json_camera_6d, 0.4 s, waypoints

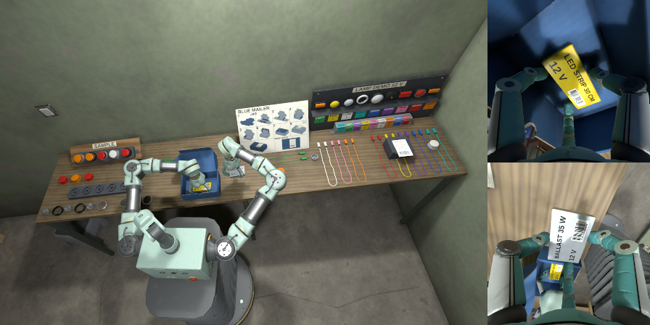R -50 53 1469, 11 54 83, -20 83 -52, 61, tips 0 -40 146, 35 19 146, -31 18 146. L -248 152 1576, 10 54 83, -7 -83 55, 74, tips 0 45 147, 39 -23 147, -38 -23 147. Base. Camera 2238, -10 -54 -83
{"right": {"position": [-0.050, 0.053, 1.469], "rotation": [0.974, 0.110, -0.199, -0.200, 0.831, -0.518], "gripper": 0.061, "thumb": [0.000, -0.040, 0.146], "index": [0.035, 0.019, 0.146], "middle": [-0.031, 0.018, 0.146]}, "left": {"position": [-0.248, 0.152, 1.576], "rotation": [-0.993, 0.114, 0.043, -0.072, -0.831, 0.551], "gripper": 0.074, "thumb": [0.000, 0.045, 0.147], "index": [0.039, -0.023, 0.147], "middle": [-0.038, -0.023, 0.147]}, "base": [0.000, 0.000, 0.000]}

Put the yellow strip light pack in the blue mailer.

{"right": {"position": [-0.050, 0.052, 1.469], "rotation": [0.974, 0.110, -0.199, -0.200, 0.832, -0.518], "gripper": 0.046, "thumb": [0.001, -0.030, 0.144], "index": [0.026, 0.009, 0.143], "middle": [-0.030, 0.017, 0.146]}, "left": {"position": [-0.250, 0.144, 1.563], "rotation": [-0.993, 0.114, 0.043, -0.072, -0.831, 0.551], "gripper": 0.076, "thumb": [0.000, 0.047, 0.146], "index": [0.039, -0.023, 0.147], "middle": [-0.039, -0.023, 0.147]}, "base": [0.000, 0.000, 0.000]}
